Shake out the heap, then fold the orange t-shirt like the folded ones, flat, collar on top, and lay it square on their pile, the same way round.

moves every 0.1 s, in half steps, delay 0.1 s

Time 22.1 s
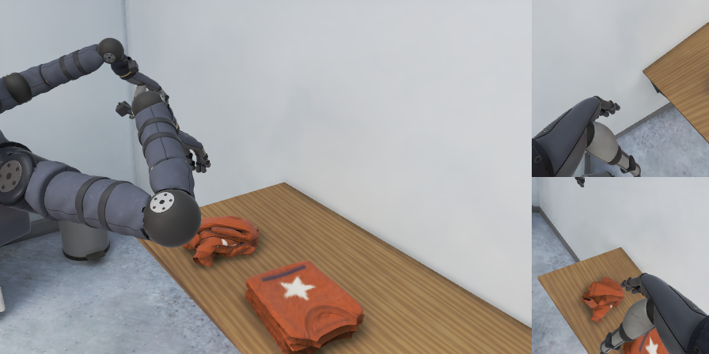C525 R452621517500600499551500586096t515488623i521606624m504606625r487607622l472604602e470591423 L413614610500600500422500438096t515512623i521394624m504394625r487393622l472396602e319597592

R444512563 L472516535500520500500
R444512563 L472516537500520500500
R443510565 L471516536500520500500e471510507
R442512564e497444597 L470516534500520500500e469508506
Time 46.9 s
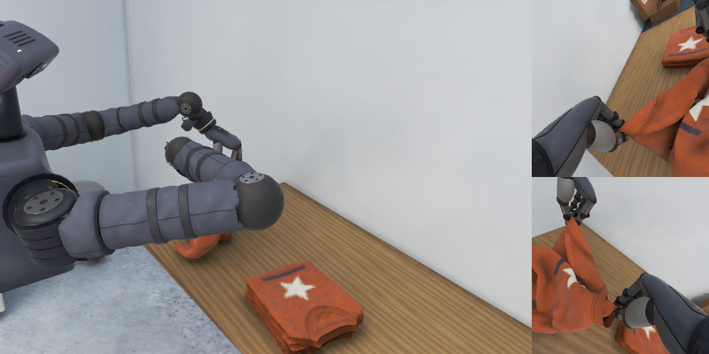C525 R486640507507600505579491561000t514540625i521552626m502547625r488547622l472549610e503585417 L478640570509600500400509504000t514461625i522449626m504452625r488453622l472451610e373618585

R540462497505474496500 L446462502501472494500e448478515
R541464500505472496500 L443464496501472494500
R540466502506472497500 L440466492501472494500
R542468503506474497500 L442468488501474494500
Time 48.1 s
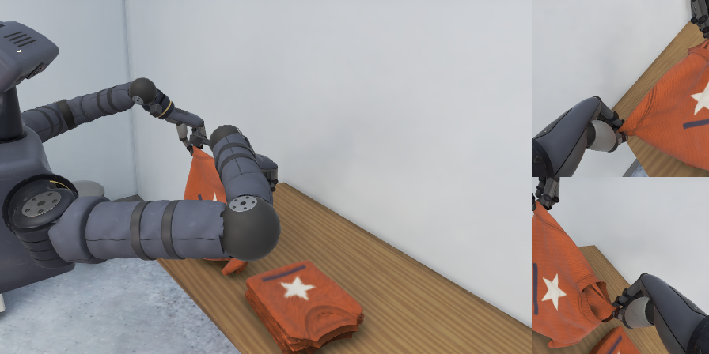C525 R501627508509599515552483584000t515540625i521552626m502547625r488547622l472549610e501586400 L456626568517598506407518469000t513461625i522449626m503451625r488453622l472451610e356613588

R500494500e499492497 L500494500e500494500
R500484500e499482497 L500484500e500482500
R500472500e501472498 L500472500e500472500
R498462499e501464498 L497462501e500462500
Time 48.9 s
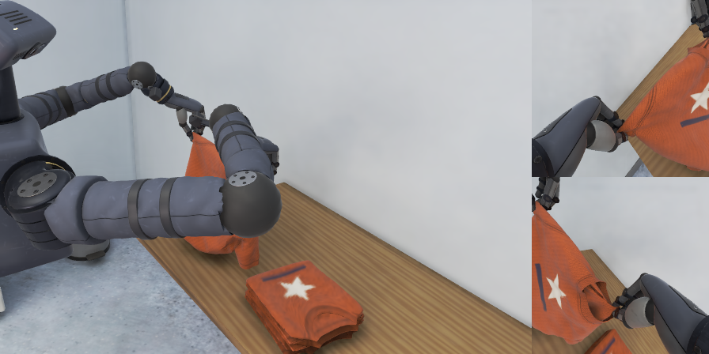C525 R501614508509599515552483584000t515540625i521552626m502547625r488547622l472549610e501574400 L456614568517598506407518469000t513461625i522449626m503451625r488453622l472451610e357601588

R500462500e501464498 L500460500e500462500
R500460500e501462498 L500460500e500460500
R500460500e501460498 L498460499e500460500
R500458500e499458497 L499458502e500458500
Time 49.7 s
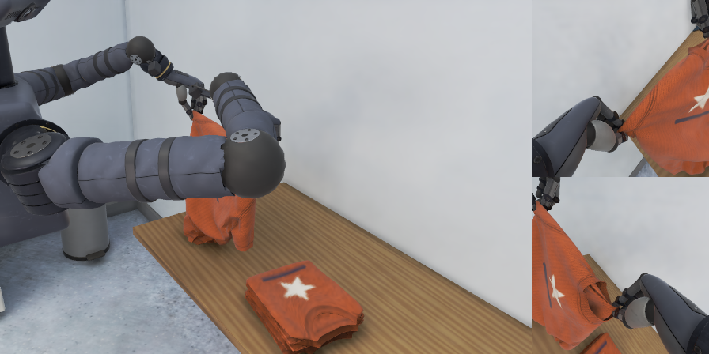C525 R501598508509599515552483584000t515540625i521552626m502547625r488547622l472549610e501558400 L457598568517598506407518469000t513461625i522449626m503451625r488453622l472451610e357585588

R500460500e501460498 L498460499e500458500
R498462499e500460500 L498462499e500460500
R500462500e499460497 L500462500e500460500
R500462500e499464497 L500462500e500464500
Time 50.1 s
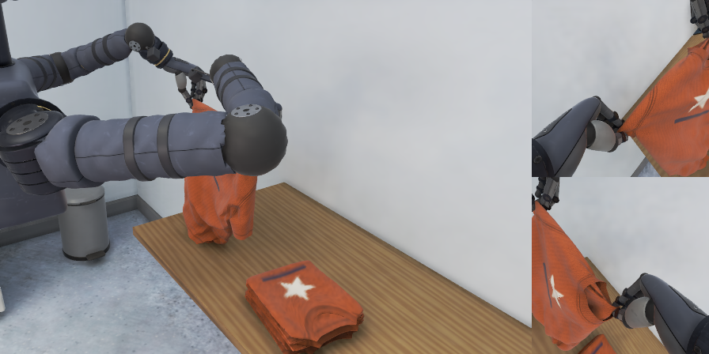C525 R501590508509599515552483584000t515540625i521552626m502547625r488547622l472549610e501550400 L456589568517598506407518469000t513461625i522449626m504451625r488453622l472451610e357576588

R500466500e501468498 L499466502e500466500
R500466500e501468498 L500466500e500466500
R498472499e501468498 L500472500e498468499
R498482499e501474498 L500480500e498474499
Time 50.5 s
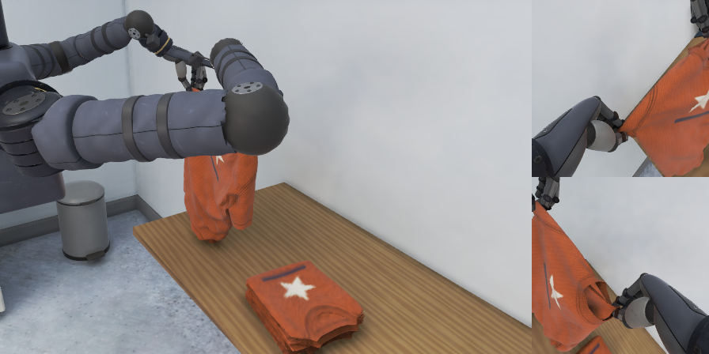C525 R501582508509599515552483584000t515540625i521552626m502547625r488547622l472549610e501543401 L457582568517598506407518469000t513461625i522449626m503451625r488453622l472451610e357569588

hold
R501498498
hold
hold
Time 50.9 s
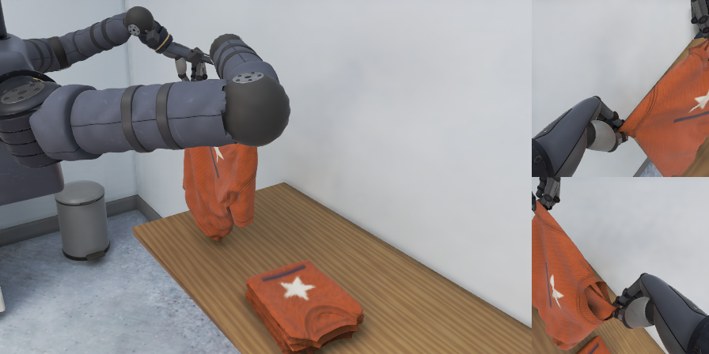C525 R501582508509599514552483584000t515540625i521552626m502547625r488547622l472549610e501541400 L457582568517598506407518469000t513461625i522449626m504451625r488453622l472451610e356567588

R500498500
hold
hold
hold
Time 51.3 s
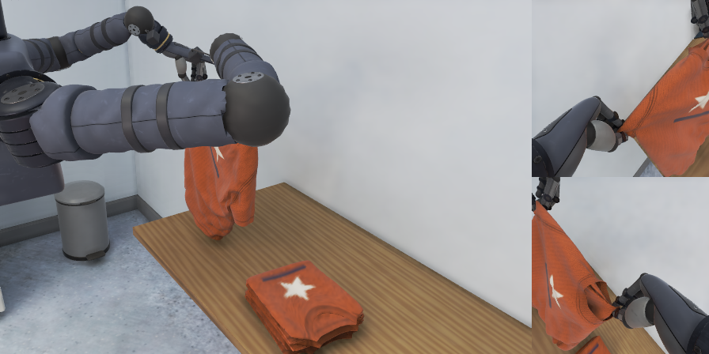C525 R501582508509599515552483584000t515540625i521552626m502547625r488547622l472549610e501541400 L457581568517598506407518469000t513461625i522449626m504451625r488453622l472451610e356567588

hold
hold
hold
hold
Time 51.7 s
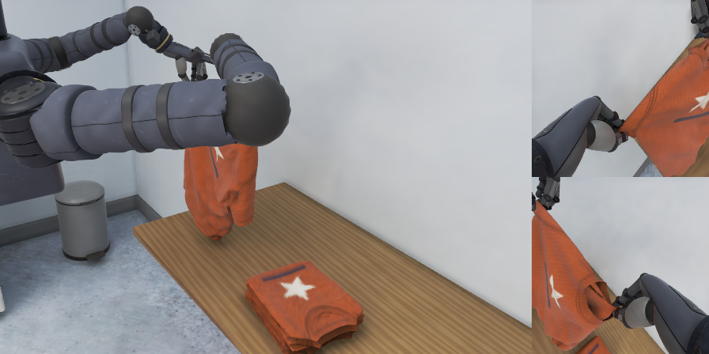C525 R501582508509599515552483584000t515540625i521552626m502547625r488547622l472549610e501541400 L457581568517598506407518469000t513461625i522449626m503451625r488453622l472451610e356567588

hold
hold
hold
hold
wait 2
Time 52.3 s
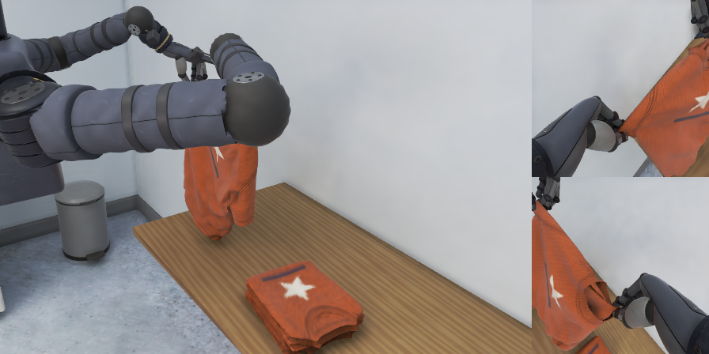C525 R501582508509599515552483584000t515540625i521552626m502547625r488547622l472549610e501541400 L457581568517598506407518469000t513461625i522449626m503451625r488453622l472451610e356567588

hold
R502486508506500497500 L504500505502500497500
R505470516511502492500 L509502509504500489500
R507456524515504490500 L515504515505500482500
R508448532517504489500 L518504517506500481500
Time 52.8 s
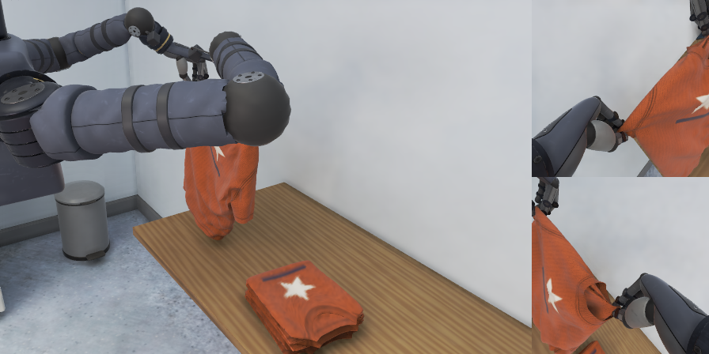C525 R502578510513597520552477582000t515540625i521552626m502547625r488547622l472549610e501540402 L458582569522597508408523469000t513461625i522449626m503451625r488453622l472451610e354569588

R508446534518504487500 L520506518507500479500
R508446534518504487500 L520506518507500479500
R509446533518504487500e501488519 L520506518507500479500
R509446533521504487500e499486518 L522506519507500479500
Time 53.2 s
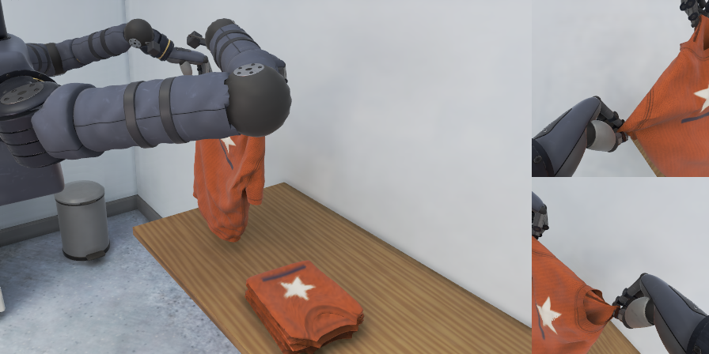C525 R504566518522592532552461576000t515540625i521552626m502547625r488547622l472549610e501538406 L463583574536592512412539471000t513461625i522449626m503451625r488453622l472451610e351573587

R507448533521504487500 L522506519508500477500
R508450532518504487500 L520506518505500478500
R508458527515504490500 L516504513505500482500
R505470519511502492500 L511504509505500487500
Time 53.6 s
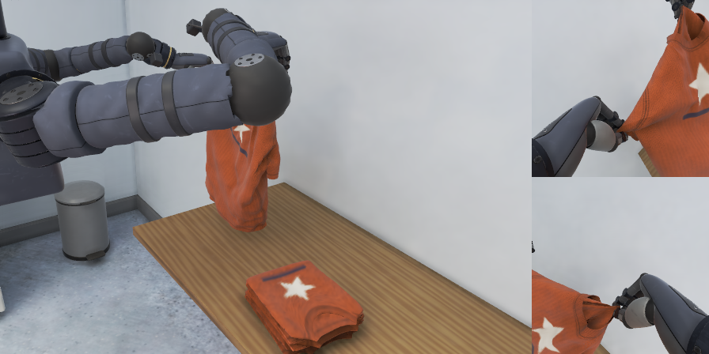C525 R507554526532584543549446568000t515540625i521552626m502547625r488547622l472549610e501536410 L468584578550585517420553473000t513461625i522449626m503451625r488453622l472451610e349578586

R502482508 L507502504
R500494500503500499500
hold
hold
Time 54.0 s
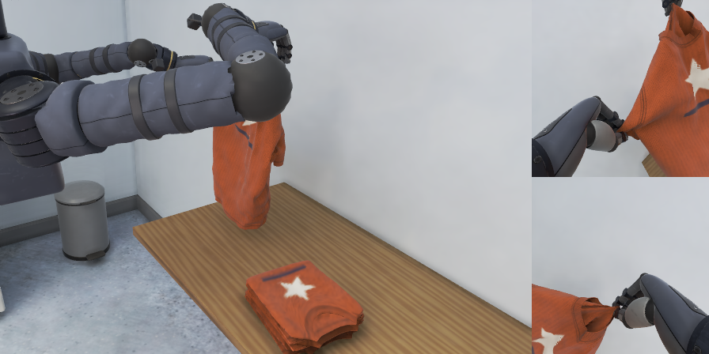C525 R507551527534582546549443566000t515540625i521552626m502547625r488547622l472549610e502537411 L470584579554582518422557474000t513461625i522449626m503451625r488453622l472451610e349579586

R500498500
hold
R502494501 L502494501
R516460513 L517460514
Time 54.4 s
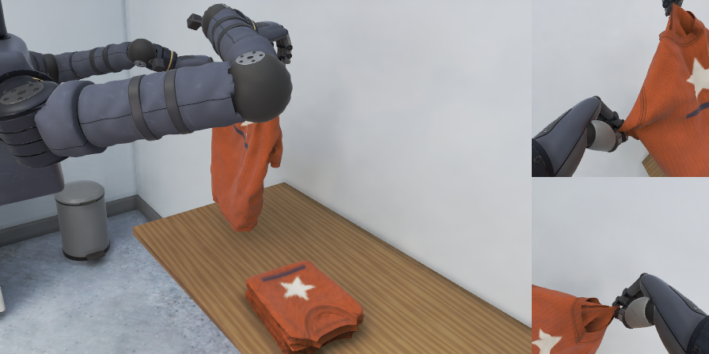C525 R507551528534582546549443566000t515540625i521552626m502547625r488547622l472549610e501536411 L470584579554582518422557474000t513461625i522449626m503451625r488453622l472451610e350579586

R529432523e492466523 L529432523
R500508500e500498496 L500506500
R464602471e510544474 L462602470
R484540487e504518489 L482540488
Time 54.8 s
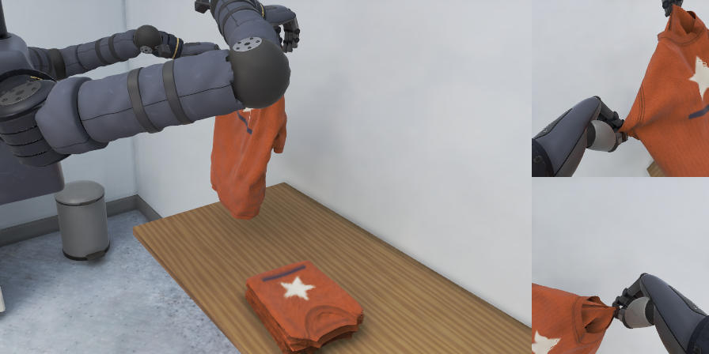C525 R509550529534582546549443566000t515540625i521552626m502547625r488547622l472549610e502537411 L471583580553583518422556474000t513461625i522449626m503451625r488453622l472451610e349580585

R528416520e491462520 L527416522
R511462509e496482507 L513462510
R471584477e507536483 L471584477500500500500
R487538490e504518493 L488538489
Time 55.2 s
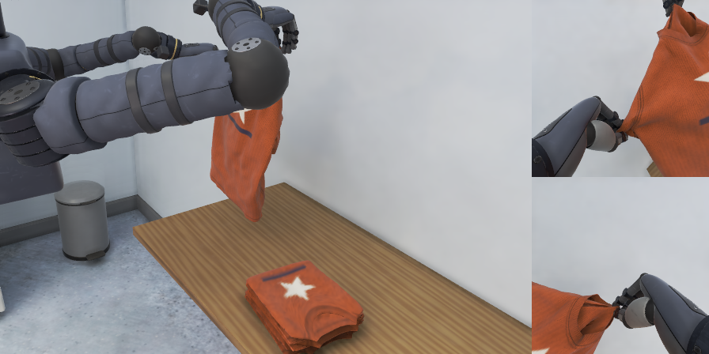C525 R509550528534582546549443566000t515540625i521552626m502547625r488547622l472549610e502537411 L471583580554582518422557474000t513461625i522449626m503451625r488453622l472451610e348580585

R527416522e491462520 L527418522
R510462508 L511462509
R467588473 L466588474
R471578475 L469578474
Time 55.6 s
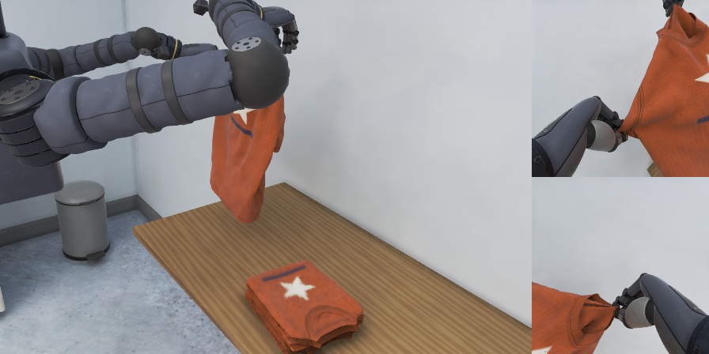C525 R508550528534582546549443566000t515540625i521552626m502547625r488547622l472549610e502538411 L471583580554582518422557474000t513461625i522449626m503451625r488453622l472451610e348580585

R498482499e497490501 L499486497
R510454510e493470508 L511456509
R506482506e497488505 L506482506
hold
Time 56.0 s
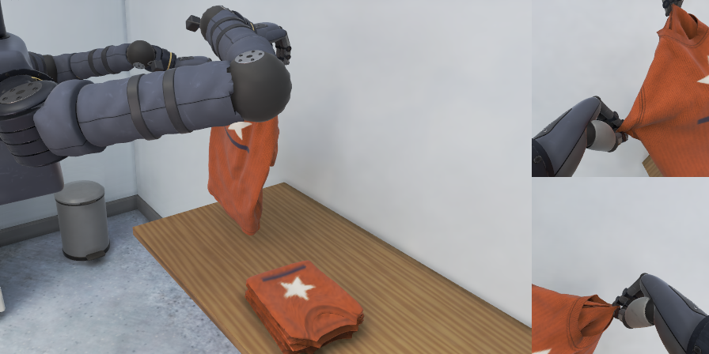C525 R507551527534582547549442566000t515540625i521552626m502547625r488547622l472549610e501536411 L470584579554582518422557474000t513461625i522449626m503451625r488453622l472451610e349579585

hold
hold
hold
hold
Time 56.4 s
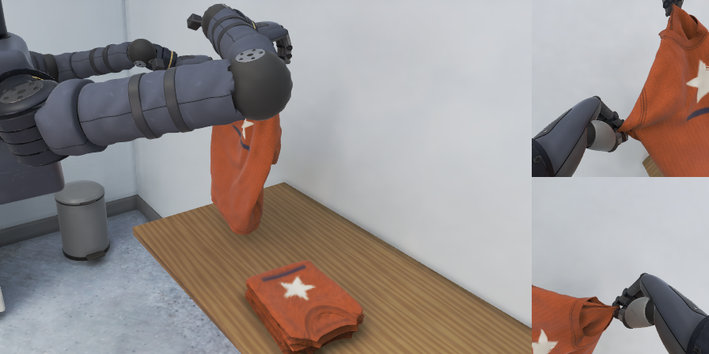C525 R507551527534582546549443566000t515540625i521552626m502547625r488547622l472549610e501536411 L470584579554582518422557474000t513461625i522449626m503451625r488453622l472451610e349579585

L498502499
R500498500
hold
R498498499
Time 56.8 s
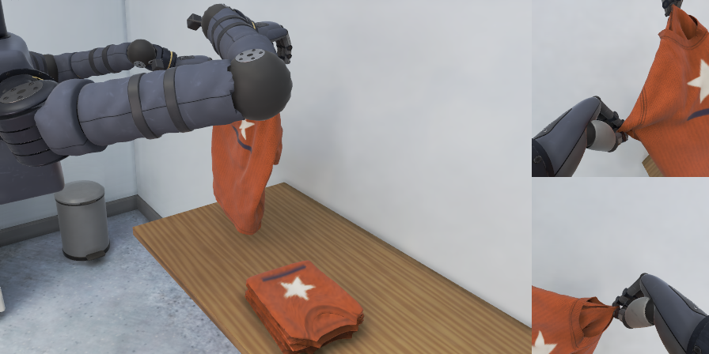C525 R507551527534582546549443566000t515540625i521552626m502547625r488547622l472549610e501536411 L470584579554582518422557474000t513461625i522449626m503451625r488453622l472451610e349579585

hold
hold
hold
B503500500
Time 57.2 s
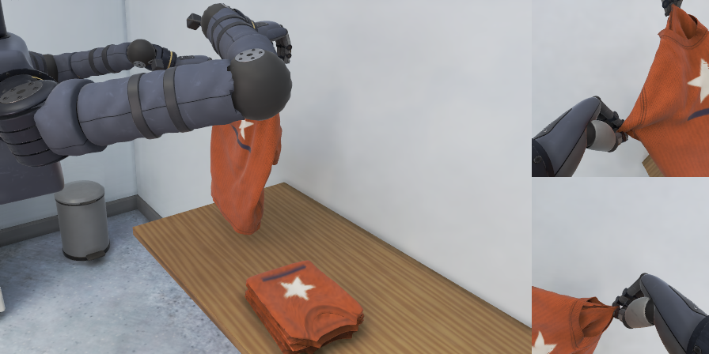C525 R507551527534582546549443566000t515540625i521552626m502547625r488547622l472549610e501536411 L469584579554582518422557474000t513461625i522449626m503451625r488453622l472451610e349579585

B513500500
L502500501 B529500500
B541500500
B547500500
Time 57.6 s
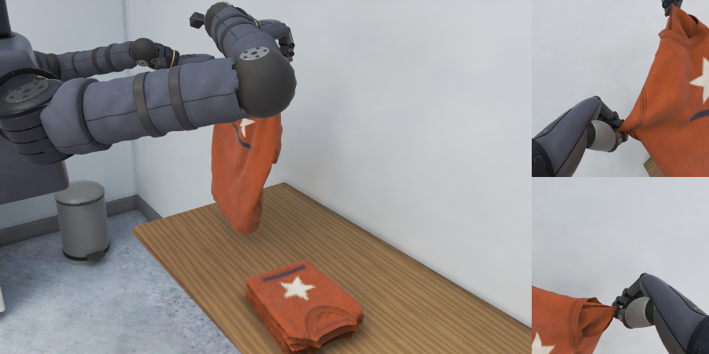C525 R512550531534581547548442566000t515540625i521552626m502547625r488547622l472549610e510536418 L474583583555581519423558475000t513461625i522449626m503451625r488453622l472451610e357579592

B544500499
B533500499
B516500500
hold
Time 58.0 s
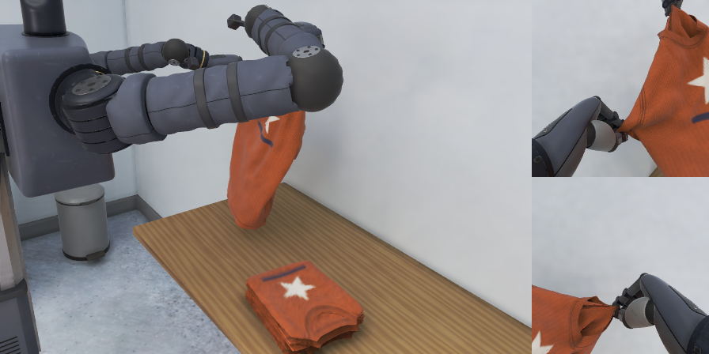C525 R529553544533582546549443566000t515540625i521552626m502547625r488547622l472549610e521536426 L491585595554583518422557474000t513461625i522449626m503451625r488453622l472451610e369579601

hold
hold
hold
hold
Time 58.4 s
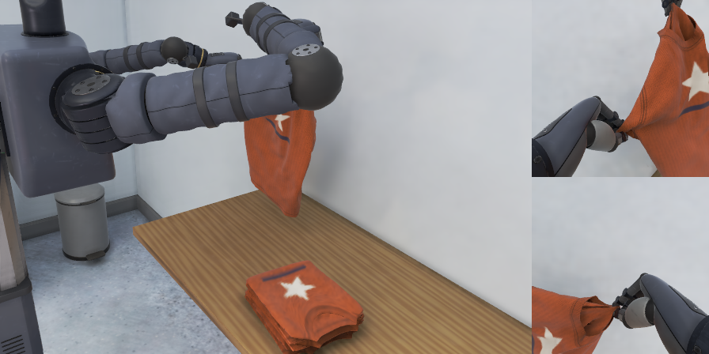C525 R524550541534581547548442565000t515540625i521552626m502547625r488547622l472549610e521536426 L487583592555581519423558475000t513461625i522449626m503451625r488453622l472451610e368579601

hold
hold
hold
hold
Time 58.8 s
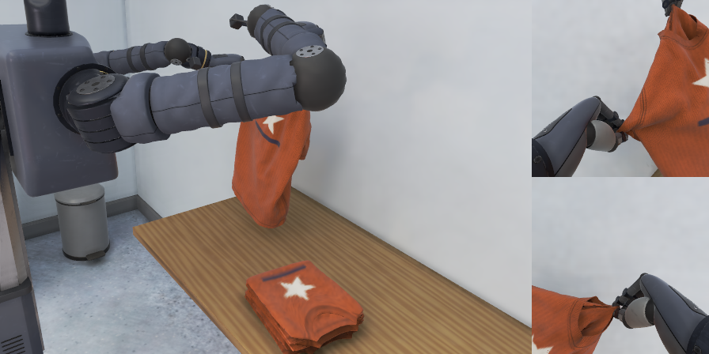C525 R528552543534582546549443566000t515540625i521552626m502547625r488547622l472549610e521536426 L490585594554582518422557474000t513461625i522449626m503451625r488453622l472451610e369579601

R497498498
hold
hold
hold
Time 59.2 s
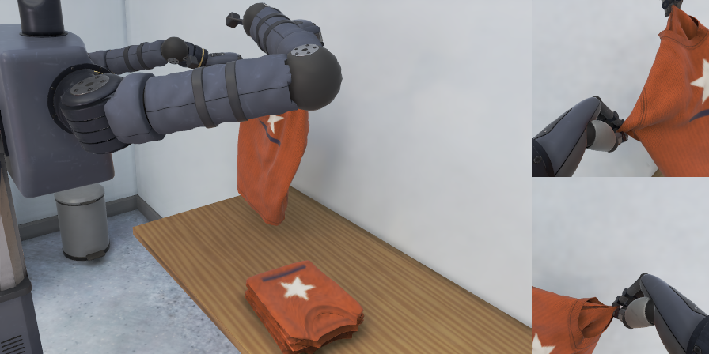C525 R527552543534582546549443566000t515540625i521552626m502547625r488547622l472549610e521536426 L489584594554582518422557474000t513461625i522449626m503451625r488453622l472451610e369579601

hold
R510498503504500497500 L511498504502500497500
R527500513507500495500 L528502516502500492500
R543504522511500492500 L545504525504500489500
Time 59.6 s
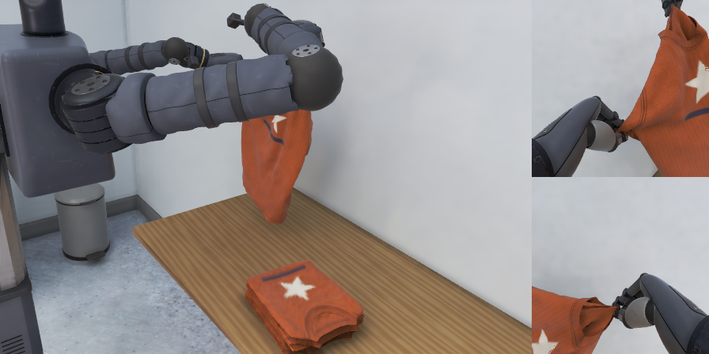C525 R528551543535581548548441565000t515540625i521552626m502547625r488547622l472549610e521537427 L491584594556581519423559475000t513461625i522449626m503451625r488453622l472451610e371581600

R552504526512500491500 L554504530504500484500
R553504527512500491500 L554504530504500484500
R550502525515500490500e505522512 L552502529506500485500
R550502525515500490500 L551500528507500483500
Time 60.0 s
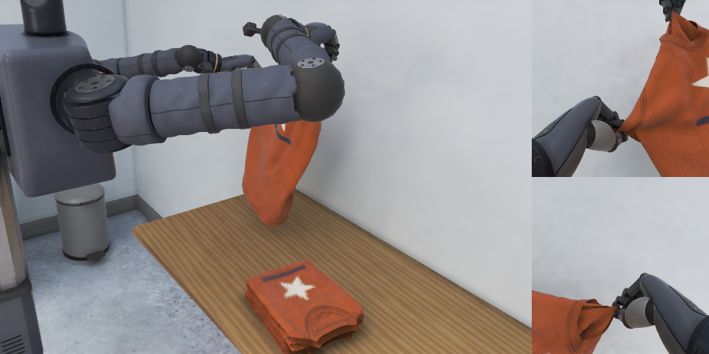C525 R540552549540574554544433559000t515540625i521552626m502547625r488547622l472549610e522542429 L503585601564574521430567477000t513461625i522449626m503451625r488453622l472451610e378586598

R550502525513500489500 L552502529505500482500
R551504528513500489500 L554504530505498482500
R553504527515500490500 L554502530504498484500
R553504527515500490500 L554504530506500485500
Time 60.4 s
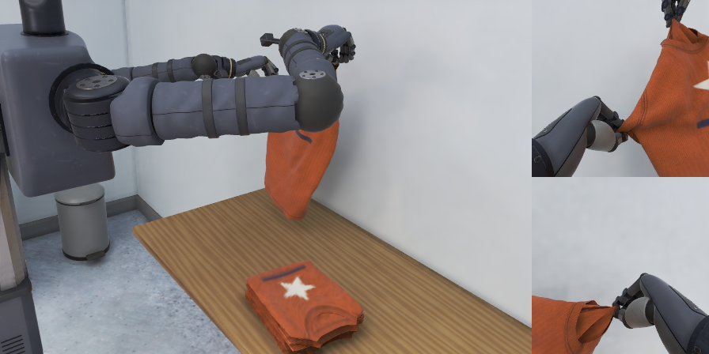C525 R551552556545565561538424552000t515540625i521552626m502547625r488547622l472549610e523549433 L515585607572565524439576480000t513461625i522449626m503451625r488453622l472451610e388592594

R552502526515500490500e502532526 L553500532507500483500
R550500525515500490500 L552502529505500482500
R547502526514500492500 L551502528504500484500
R541504521511502492500 L542502523505498487500
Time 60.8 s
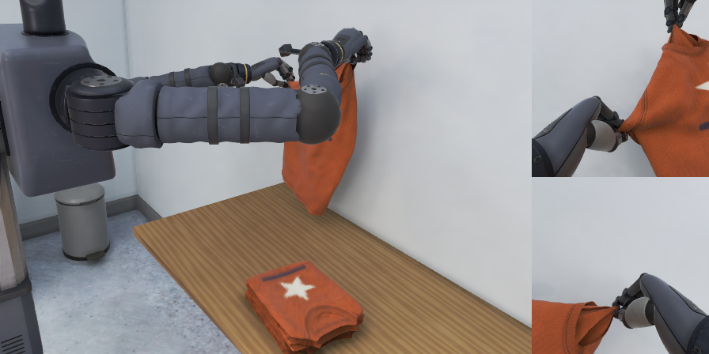C525 R562552562549555568532416544000t515540625i521552626m502547625r488547622l472549610e523556439 L527585614579555526448584483000t513461625i522449626m503451625r488453622l472451610e400596588

R529504514507502495500 L530502517503498490500t506466483
R505512503504500497500 L507512504502500497500
R482520492500498500500 L485520494500500500500
R468532484497498501500 L469530490498500503500
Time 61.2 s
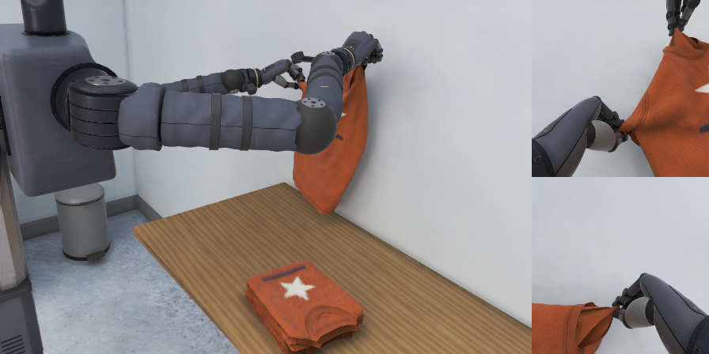C525 R567555564551551569530414541000t515540625i521552626m502547625r488547622l472549610e523561441 L532587617582551527452586484000t513461625i522449626m503451625r488453622l472451610e403599585

R462538481496498503500e502508476 L466534488499502506500
R462546481494498503500e501508473 L467540486499502506500
R464544482494498503500 L467542486497502505500
R463548484495498504500 L467540486497502505500
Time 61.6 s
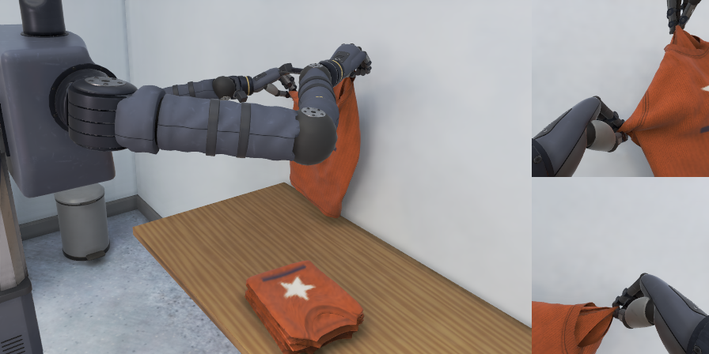C525 R559564560549554568531416544000t515540625i521552626m502547625r488547622l472549610e523564435 L524595614580554526448584484000t513461625i522449626m503451625r488453622l472451610e395604585

R461546483495496504500 L466538488499502506500
R462544481494496503500 L467538486498502508500
R462546481493498505500 L468540487498502508500
R461546483494498506500e498510483 L469538485499502506500
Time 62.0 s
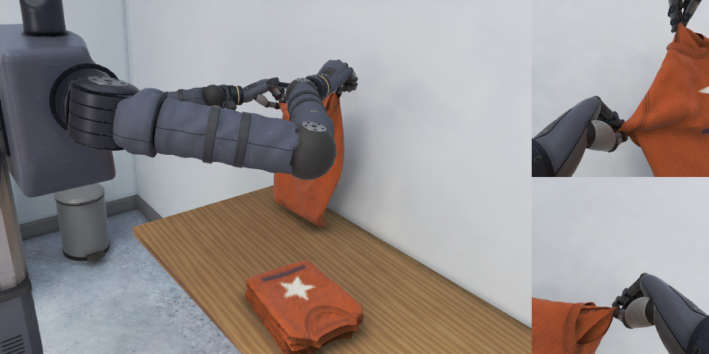C525 R551574556546558567532419548000t515540625i521552626m502547625r488547622l472549610e523569431 L517604611578558524444581483000t513461625i522449626m503451625r488453622l472451610e387607585

R464546482495498504500e498510483 L468538487497502505500
R464546482494496503500 L467536489496502507500
R461546483491496504500 L469536490498502508500
R464544482491496504500 L470536488500502509500
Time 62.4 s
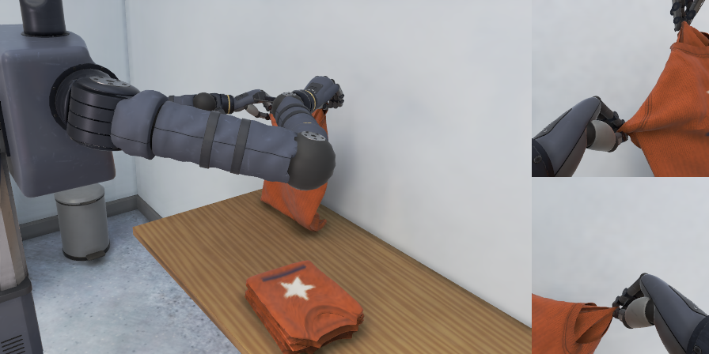C525 R542584553543563565534422552000t515540625i521552626m502547625r488547622l472549610e522571427 L510612608575563522440578482000t513461625i522449626m503451625r488453622l472451610e380609585

R464546482493494505500 L470538488497504510500e469490510
R464548482493494505500 L471534486497504510500e468488512
R461546483491496504500 L470534488498504508500e471492507
R462546481491496504500 L471536486498504508500
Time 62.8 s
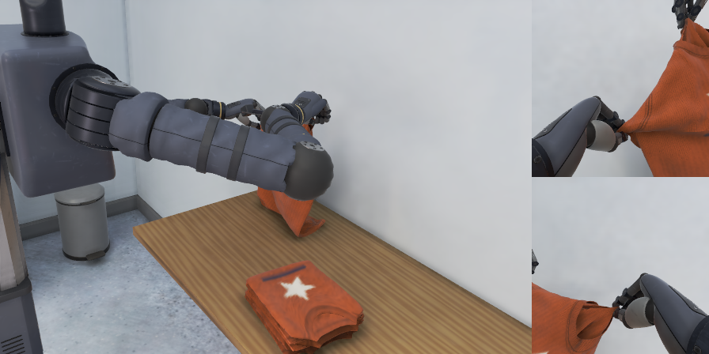C525 R534595549538568563535426558000t515540625i521552626m502547625r488547622l472549610e521574424 L504620606571568519434573483000t513461625i522449626m503451625r488453622l472451610e373608586

R463544484493496505500 L472534489497502510500
R464546482493496505500 L472534489499502511500
R464546482491494504500e497508494 L471534486498504508500
R462546481491494504500e497508494 L470534488498504508500
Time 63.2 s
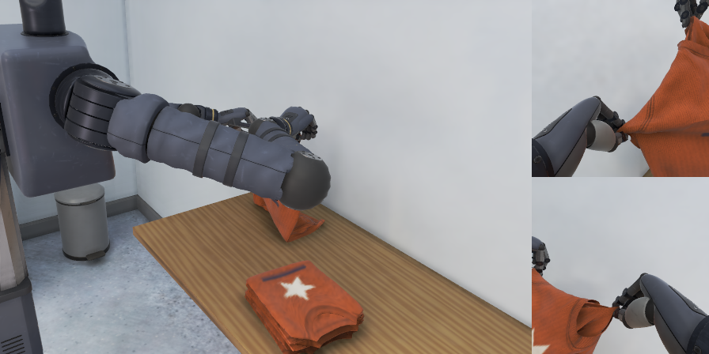C525 R526605545534573560535431563000t515540625i521552626m502547625r488547622l472549610e520577422 L497628603567573517429569483000t513461625i522449626m503451625r488453622l472451610e367607587

R463544484493496505500e497512494 L472532489497502510500
R463546484493496505500e495516493 L472532489499502511500
R464548482491496504500e494516494 L473532487498504508500
R462546481491494504500e494514494 L472532489498502508500
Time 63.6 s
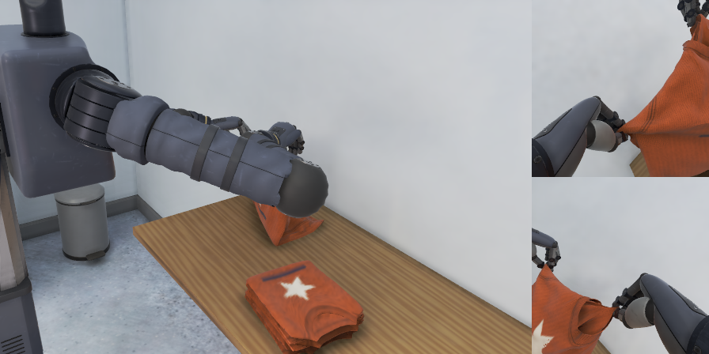C525 R518615541530577556535436569000t515540625i521552626m502547625r488547622l472549610e519580421 L491635600562577514425564484000t513461625i522449626m503451625r488453622l472451610e363605587

R462546481493494505500e494514494 L471532486497502510500
R462544481493496505500e494516499 L471532486497504510500
R461544483491496504500e495518497 L472530489498504508500
R461544483491496504500e494518499 L472530489498502508500
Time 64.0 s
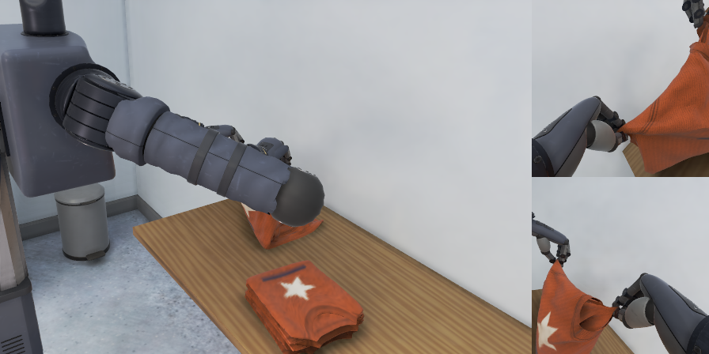C525 R510625537525581553535442574000t515540625i521552626m502547625r488547622l472549610e518584420 L484642598557581512420558484000t513461625i522449626m503451625r488453622l472451610e358604588

R462544481493496505500e494516499 L470532488499502511500
R462544481494494503500e494514499 L470532488499504511500
R460544482492494502500 L472530489500504509500
R460542482489494503500 L471530486498502508500
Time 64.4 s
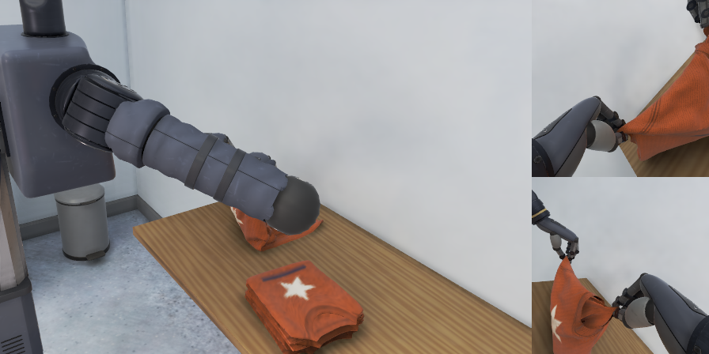C525 R501635533521585549533447578000t515540625i521552626m502547625r488547622l472549610e517587420 L478649595551585510416552485000t513461625i522449626m503451625r488453622l472451610e355602588

R460544482489494503500 L471530486497502510500
R462544481491494504500 L470530488499504511500
R461544480491496504500 L470528488499504511500
R461542480489496503500 L471530486499504511500
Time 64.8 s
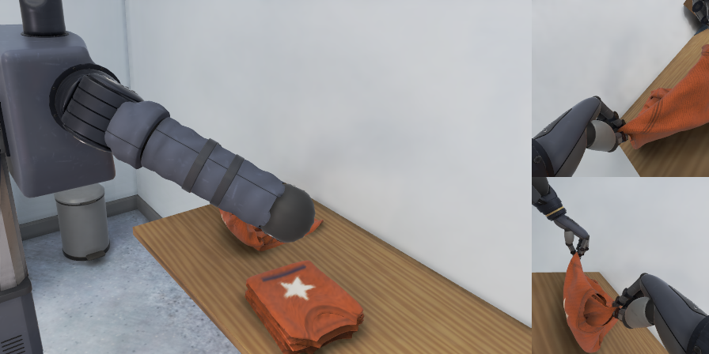C525 R492644529517589543531454583000t515540625i521552626m502547625r488547622l472549610e515592420 L471656592546589508412546486000t513461625i522449626m503451625r488453622l472451610e352601588

R460542482489494503500e493514508 L470530488499504511500
R460542482492494502500e495514509 L470528488499502511500
R460544482491494504500 L471528486499502511500
R461542480489494503500 L469530485499504511500
